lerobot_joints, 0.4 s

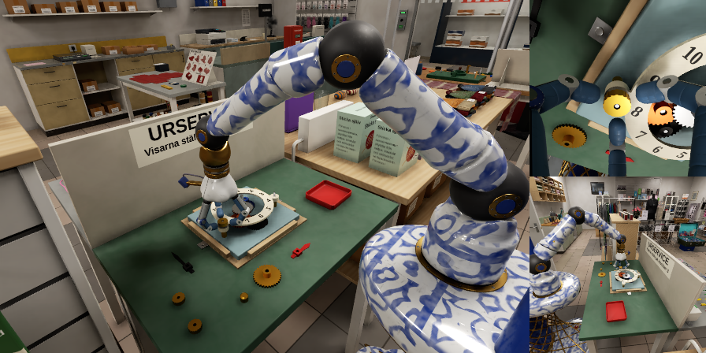R joints -41 44 -21 86 18 53 100, 532 243 67, 0 1 -100, 7 -100 0, 38, tips 0 -27 133, 24 14 133, -24 13 133. Torso joints 524. Base. Camera 11 580 549, 63 -60 -49, -70 -72 -2
{"j1.pos": -41.0, "j2.pos": 43.8, "j3.pos": -20.9, "j4.pos": 86.2, "j5.pos": 18.2, "j6.pos": 53.0, "j7.pos": 100.3, "grip.pos": 27, "thumb_x.pos": 0.0, "thumb_y.pos": -26.8, "thumb_z.pos": 132.9, "index_x.pos": 23.8, "index_y.pos": 13.7, "index_z.pos": 132.7, "middle_x.pos": -23.8, "middle_y.pos": 13.1, "middle_z.pos": 132.5, "t1.pos": 524.4, "forward.pos": 0.0, "left.pos": 0.0, "turn_left.pos": 0.0}

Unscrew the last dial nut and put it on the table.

{"j1.pos": -48.6, "j2.pos": 46.4, "j3.pos": -32.8, "j4.pos": 86.3, "j5.pos": 28.5, "j6.pos": 55.4, "j7.pos": 146.0, "grip.pos": 27, "thumb_x.pos": 0.0, "thumb_y.pos": -26.8, "thumb_z.pos": 132.9, "index_x.pos": 23.8, "index_y.pos": 13.8, "index_z.pos": 132.7, "middle_x.pos": -24.2, "middle_y.pos": 13.8, "middle_z.pos": 132.9, "t1.pos": 524.4, "forward.pos": 0.0, "left.pos": 0.0, "turn_left.pos": 0.0}
